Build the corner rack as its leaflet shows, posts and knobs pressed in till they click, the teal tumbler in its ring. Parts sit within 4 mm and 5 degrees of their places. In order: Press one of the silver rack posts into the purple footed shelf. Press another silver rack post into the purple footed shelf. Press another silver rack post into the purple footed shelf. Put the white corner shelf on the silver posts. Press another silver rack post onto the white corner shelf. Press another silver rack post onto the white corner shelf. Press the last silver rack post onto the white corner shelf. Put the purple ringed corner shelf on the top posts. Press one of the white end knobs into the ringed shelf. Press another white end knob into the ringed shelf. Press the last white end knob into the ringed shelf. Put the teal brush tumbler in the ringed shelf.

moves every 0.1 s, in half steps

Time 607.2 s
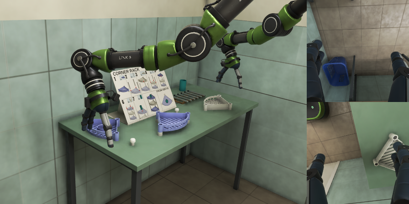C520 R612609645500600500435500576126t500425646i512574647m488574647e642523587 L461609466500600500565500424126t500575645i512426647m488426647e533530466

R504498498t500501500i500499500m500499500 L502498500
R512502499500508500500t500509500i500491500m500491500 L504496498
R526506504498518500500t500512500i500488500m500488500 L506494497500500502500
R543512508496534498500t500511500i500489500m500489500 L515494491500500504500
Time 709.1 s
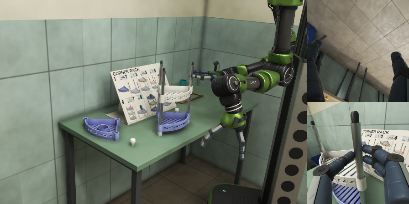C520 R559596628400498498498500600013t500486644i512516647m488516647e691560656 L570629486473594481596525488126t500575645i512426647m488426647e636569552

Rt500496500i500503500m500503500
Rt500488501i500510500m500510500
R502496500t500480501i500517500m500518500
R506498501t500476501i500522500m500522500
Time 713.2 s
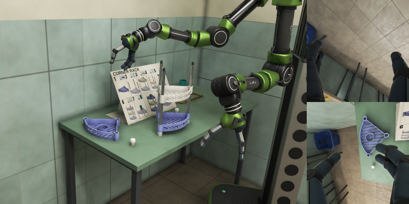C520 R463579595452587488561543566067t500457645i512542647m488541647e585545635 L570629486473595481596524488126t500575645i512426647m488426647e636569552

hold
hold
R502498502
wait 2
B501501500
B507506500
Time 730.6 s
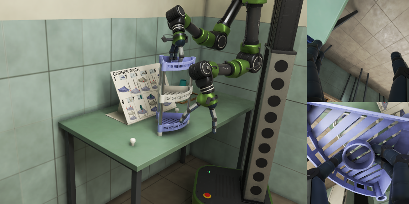C520 R533577609499600501471499596049t500467645i512533647m488534646e592555673 L556629539473595481596524487126t500575645i512426647m488426647e622569605

R502508502
hold
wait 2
Rt500515497i500486497m500486497
R502502502t500503500i500498500m500498500
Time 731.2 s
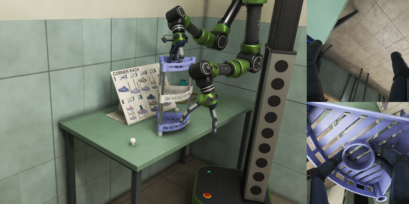C520 R533577609499600501471499596051t500465645i512533647m488535646e592555673 L556629539473594481596525487126t500575645i512426647m488426647e622569605

R502500502t500499500i500501500m500501500
Rt500498500i500503500m500503500
Rt500497500i500504500m500503500
R504498502t500494500i500508500m500506500
R504496502t500492500i500509500m500506500
R504490502t500492500i500509500m500504500
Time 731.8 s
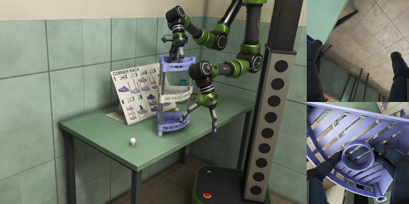C520 R533577609499600501471499596063t500459645i512540647m488540647e592555673 L556629539473595481596524487126t500575645i512426647m488426647e622569605

R504464500t500497500i500504500
R502434502i500500499
R499410512497498506500i500498500
R496402528497494514500
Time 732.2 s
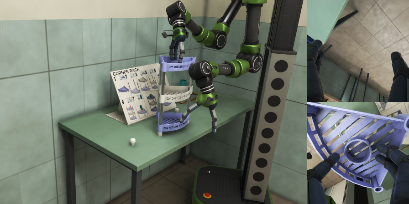C520 R533570609498600500470499596069t500456645i512543646m488542646e590553672 L556629539473595481596524487126t500575645i512426647m488426647e622569605

R491418557494490528500
R489440585492484542500
R488468613496480552500
R489488630499476558500
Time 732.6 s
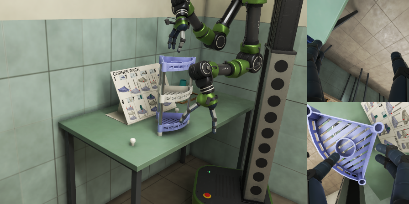C520 R531559620480598496464496593068t500456645i512542647m488542646e593556676 L556629539473595481596524487126t500575645i512426647m488426647e622569605

R494508640507472561500
R498522642515470559500
R504536645525468556500
R508548643534466551500
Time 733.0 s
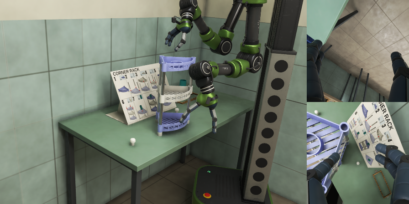C520 R529561642450587495454478586068t500456645i512542647m488542646e606565690 L556629539473594481596525487126t500575645i512426647m488426647e622569605

R512560640540462544500
R514570636545460536500
R517578632550458528500
R519582628552458523500
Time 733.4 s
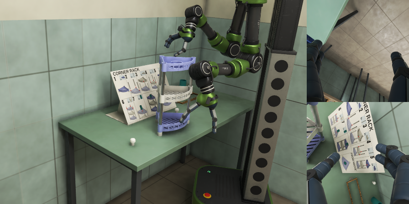C520 R530571663433574501445450567068t500456645i512542647m488542646e624570700 L556629539473594481596525487126t500575645i512426647m488426647e622569605

R523588626555456515500
R525590625555454509500
R525592627556454501500
R525592627554454497500
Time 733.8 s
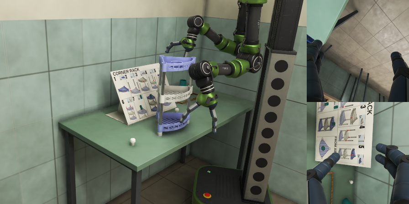C520 R533585683427569504437431535068t500456645i512542647m488542646e639570705 L556629539473594481596525487126t500575645i512426647m488426647e622569605

R523592630553454490500
R523592630549454486500
R519594632548454480500
R515596632544454476500
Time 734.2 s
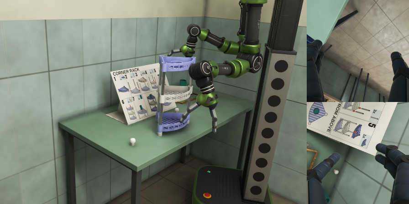C520 R537599704430572505428430498068t500456645i512542647m488542646e646570704 L556629539473594481596525487126t500575645i512426647m488426647e622569605

R509598631543454472500
R503598629541454467500
R497596626537452463500
R492592622535452461500
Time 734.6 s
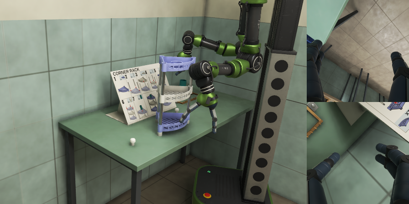C520 R538615724442581505423447465068t500456645i512542647m488542646e642570703 L556629539473594481596525487126t500575645i512426647m488426647e622569605

R484588617532452457500
R480582613530452456500
R476576610526450454500
R475572606524452454500
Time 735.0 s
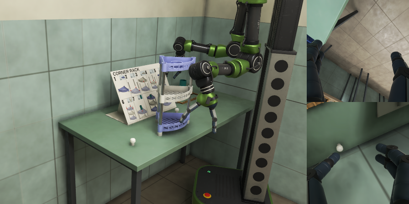C520 R536629742461592505427472438068t500456645i512542647m488542646e628570705 L556629539473594481596525487126t500575645i512426647m488426647e622569605

R474568598522454454500
R477568586518458457500
R482566565513468467500
R488562543510476477500
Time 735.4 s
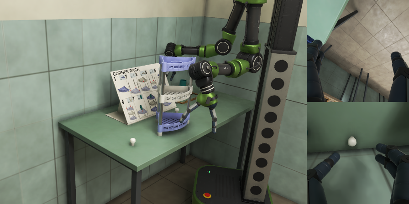C520 R533640756482598507440495420068t500456645i512542647m488542646e613568711 L556629539473594481596524487126t500575645i512426647m488426647e622569605

R494544524
hold
hold
hold
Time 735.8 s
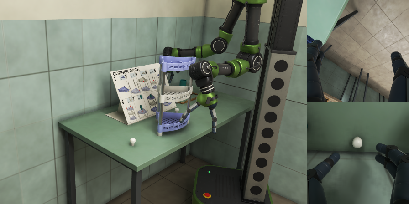C520 R532646759487599509444500417068t500456645i512542647m488542646e608567713 L556629539473594481596525487126t500575645i512426647m488426647e622569605

R500500500500500500500
hold
hold
R502518500t500505500i500496500m500496500
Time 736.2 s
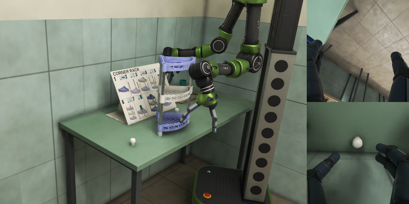C520 R532646759487599509444500417068t500456645i512542647m488542646e608566713 L556629539473594481596524487126t500575645i512426647m488426647e622569605

R502534500t500513500i500488500m500488500
R502546502i500488500m500488500
R502546502t500512500i500488500m500488500
R502542502t500503500i500498500m500498500
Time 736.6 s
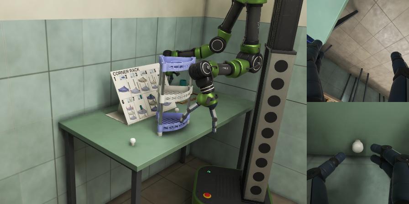C520 R532652759487599509444500417045t500468645i512531647m488530647e606566714 L556629539473594481596525487126t500575645i512426647m488426647e622569605

R502536500t500511498i500492498m500492498
R502524500t500501500i500499500m500499500
Rt500509498i500492498m500492498
Rt500499501i500499501m500499501
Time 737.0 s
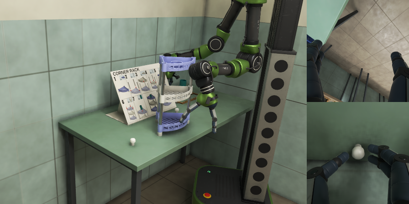C520 R532657760487599509444500417034t500474644i512526646m488526646e603565714 L556629539473594481596524487126t500575645i512426647m488426647e622569605

Rt500505499i500496499m500496499
Rt500497501i500502501m500502501
Rt500498501i500501501m500501501
Rt500501501i500498501m500498501
Rt500503501i500496501m500496501
Rt500504500i500495500m500495500
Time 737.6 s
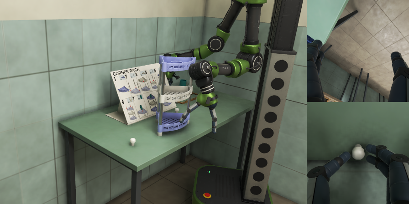C520 R532657760487599509444500417028t500477645i512522647m488522647e603565714 L556629539473594481596524487126t500575645i512426647m488426647e622569605

Rt500504500i500494500m500495500
Rt500505500i500494500m500494500
Ri500494500m500495500
Rt500504500i500494500m500495500
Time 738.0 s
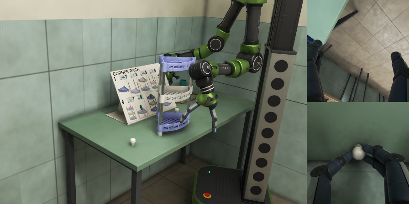C520 R532657760487599509444500417019t500481646i512517647m488517647e603565714 L556629539473594481596524487126t500575645i512426647m488426647e622569605

Rt500501499i500498499m500499499
Rt500510496i500492497m500492497
Rt500519491i500485493m500486494
R502494500t500525488i500480491m500481492
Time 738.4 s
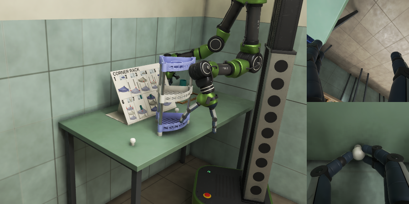C520 R532657760487599509444500417015t500483644i512515647m488516646e603565714 L556629539473594481596524487126t500575645i512426647m488426647e622569605

R501468494500498500500m500481492
R499440484498492500500t500522490
R500414458498478500500
R504400432496462500500i500480491
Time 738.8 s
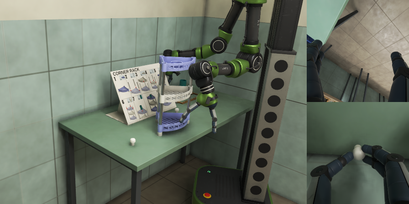C520 R532648756487599507449499414014t500484644i512515647m488515646e608566712 L556629539473594481596524487126t500575645i512426647m488426647e622569605

R508394404496448500500
R512392389496440502500
R512392379494436501500
R515392375494434501500
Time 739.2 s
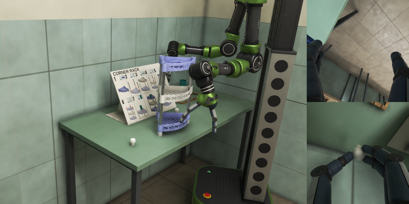C520 R533631739485599501478497402014t500484644i512515647m488515646e621570706 L556629539473594481596524487126t500575645i512426647m488426647e622569605

R513392375494436501500
R509394374494438501500
R503394374492442501500
R499396371490444501500
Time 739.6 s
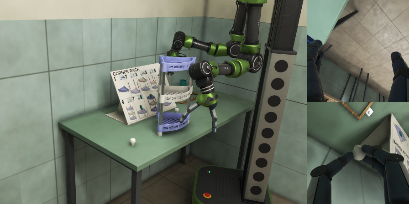C520 R534615719486599493511494401014t500484644i512515647m488515646e629570704 L556629539473594481596524487126t500575645i512426647m488426647e622569605

R493396371488448501500
R491398369488450501500
R487400368488452501500
R485402366490454501500
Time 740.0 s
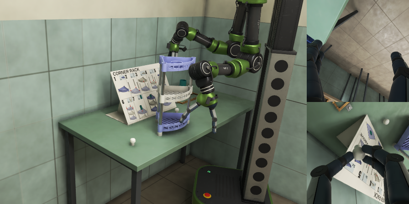C520 R532599699488598484536489408014t500484644i512515647m488515646e627570703 L556629539473594481596524487126t500575645i512426647m488426647e622569605

R484404364492454501500
R484404362494456503500
R484406362496456504500
R486406364500456504500
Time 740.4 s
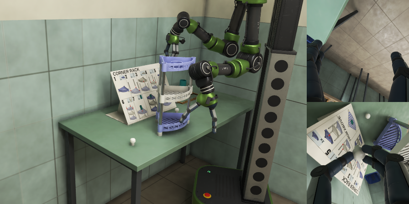C520 R529585678491597479558488419014t500484644i512515647m488515646e618569699 L556629539473594481596524487126t500575645i512426647m488426647e622569605

R486406364501458506500
R486406362505458508500
R486410362507460509500
R486412360509460511500
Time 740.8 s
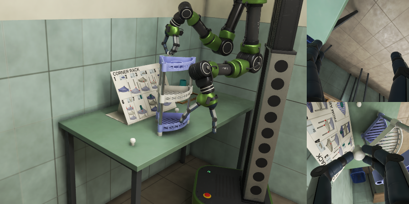C520 R526570656492598481575493434014t500484644i512515647m488515646e607565690 L556629539473595481596524487126t500575645i512426647m488426647e622569605

R486418358509460511500
R484422354509460511500
R483428352509460509500
R481434350509460509500
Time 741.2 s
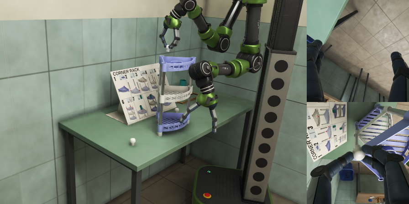C520 R523558633491598485587501451014t500484644i512515647m488515646e598559676 L556629539473595481596524487126t500575645i512426647m488426647e622569605

R481444346507460507500t500521491m500480492
R479454344506460504500
R479468342504458500500
R479480344500458498500
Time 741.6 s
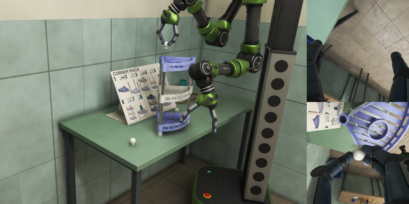C520 R519552608492599487596504472014t500484644i512515646m488515646e591549662 L556629539473595481596524487126t500575645i512426647m488426647e622569605

R482500354498460496500
R487518370496464496500
R492536403496474496500
R497548436496482496500
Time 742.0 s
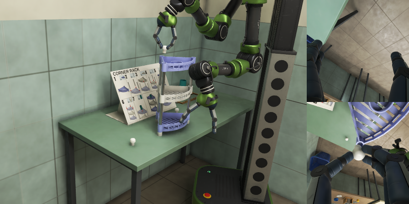C520 R516555588498599486600501490014t500484644i512515646m488515646e587540652 L556629539473595481596524487126t500575645i512426647m488426647e622569605

R501540468
hold
Rt500518492i500481492m500482492
Rt500514495i500485494m500486494
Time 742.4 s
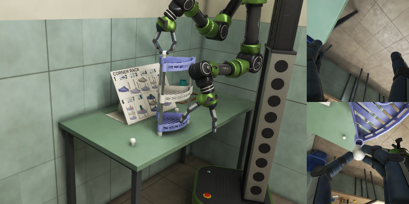C520 R516559585499599485600500493014t500484644i512515646m488515646e587539651 L556629539473595481596524487126t500575645i512426647m488426647e622569605

R502500502
hold
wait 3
R502498504
hold
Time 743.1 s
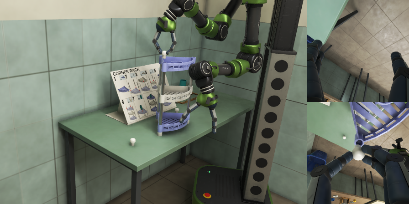C520 R516559586499599485600500493015t500483645i512515646m488515646e587539652 L556629539473595481596524487126t500575645i512426647m488426647e622569605

hold
R504500502
R504506500500500498500
R504510500500500496500
R504512500
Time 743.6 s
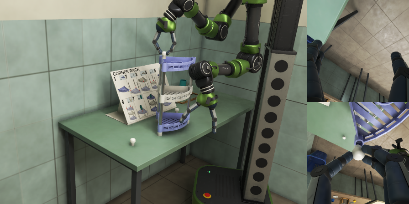C520 R516560586500599485600499493015t500483645i512515646m488515646e587539652 L556629539473595481596524487126t500575645i512426647m488426647e622569605

R504512500500500496500
R504514500499500494500
R504514500
R504514500
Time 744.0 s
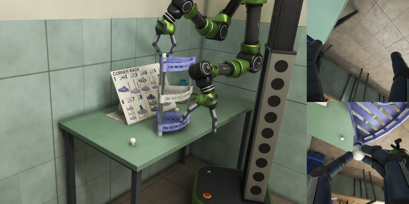C520 R517562585503599484600496493015t500483645i512515646m488515646e587539652 L556629539473595481596524487126t500575645i512426647m488426647e622569605

R504514500
R504514500
R504512502
R504512502
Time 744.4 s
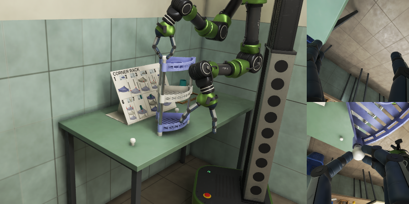C520 R517565585503599484600495493015t500483645i512515646m488515646e587540652 L556629539473595481596524487126t500575645i512426647m488426647e622569605

R502514502
R502514502
R502514502
R502514502
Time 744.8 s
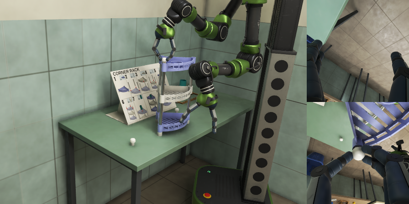C520 R517567585503599484600495493015t500483645i512515646m488515646e587540653 L556629539473595481596524487126t500575645i512426647m488426647e622569605

R502514502
R502514502
R502512502
R504516502t500517493i500484493m500485493
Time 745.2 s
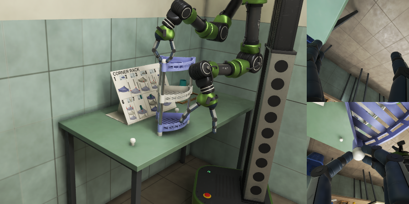C520 R517568585503599484600496493014t500483645i512515646m488515646e587541653 L556629539473594481596525487126t500575645i512426647m488426647e622569605

R504518502t500519492i500482492m500483493
Rt500521491i500481492m500481492
hold
Rt500521491i500481492
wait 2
R502510502t500514495i500487495m500487495
R502506502t500503499i500497499m500497499
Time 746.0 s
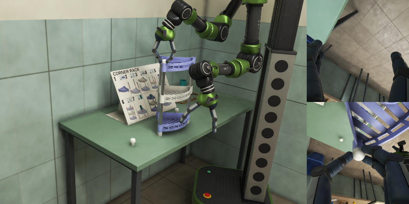C520 R517569585503599484600496493014t500483644i512515646m488515646e588541653 L556629539473594481596525487126t500575645i512426647m488426647e622569605

R502504502500500500500t500499500i500501500m500501500
R502500502t500498500i500502500m500502500
Rt500497500i500503500m500503500
R504498502t500495500i500506500m500506500
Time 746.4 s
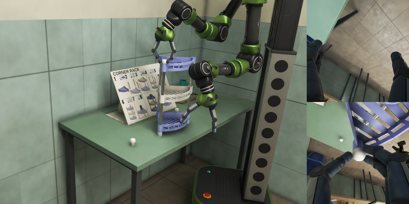C520 R516569585503599484600496493020t500481644i512518646m488519646e588541653 L556629539473595481596524487126t500575645i512426647m488426647e622569605

R504494502t500492500i500508500m500508500
R504488502t500495501i500509501m500507501
R504466502t500497501i500508501m500504501
R502444502i500504501
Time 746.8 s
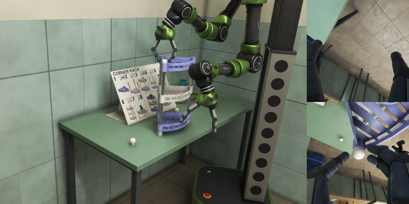C520 R517567585503599484600496493035t500474645i512527647m488526647e588541653 L556629539473595481596524487126t500575645i512426647m488426647e622569605

R498434504500502502500i500499500
R493436509500504502500m500499500
R483452517500506502500
R472468524500510504500
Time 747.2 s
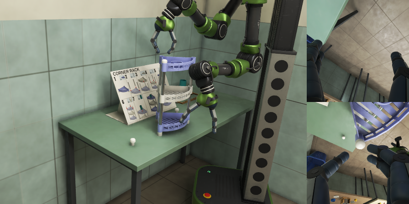C520 R515558586502599484600497491034t500474645i512526647m488525647e585538652 L556629539473595481596524487126t500575645i512426647m488426647e622569605

R459492533499512506500
R453510538499514506500
R446524542499516508500
R444534543499516508500
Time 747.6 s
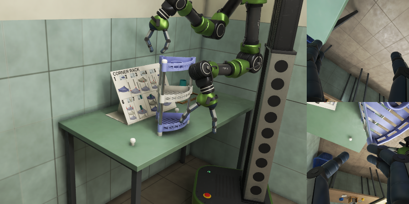C520 R507559592497599483599500483034t500474645i512525647m488525647e583538654 L556629539473595481596524487126t500575645i512426647m488426647e622569605

R444540541501516508500
R444542539499516510500
R445544535499516510500
R445544533499516510500
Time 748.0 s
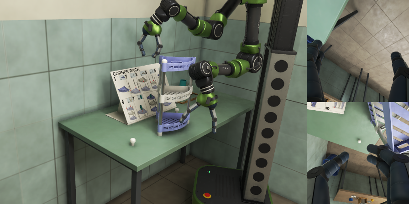C520 R497566598491598484597504475034t500474645i512525647m488525647e581539657 L556629539473595481596524487126t500575645i512426647m488426647e622569605

R449544530499514510500
R456540526499512510500
R470528518
hold
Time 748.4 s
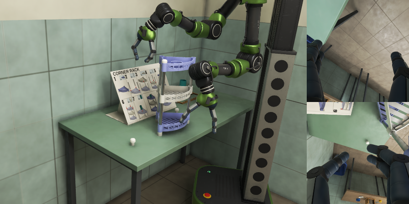C520 R490572601486598484595508469034t500474645i512525647m488525647e580539659 L556629539473595481596524487126t500575645i512426647m488426647e622569605

hold
hold
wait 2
B500503500
B501510500
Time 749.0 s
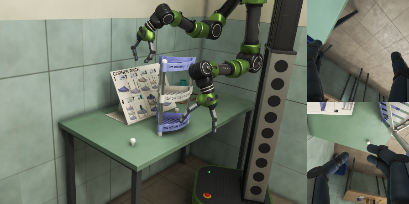C520 R490572602486598484594509468034t500474645i512525647m488525647e580539658 L556629539473594481596524487126t500575645i512426647m488426647e622569605

B502517500
B503524499
B504531499
B505538499
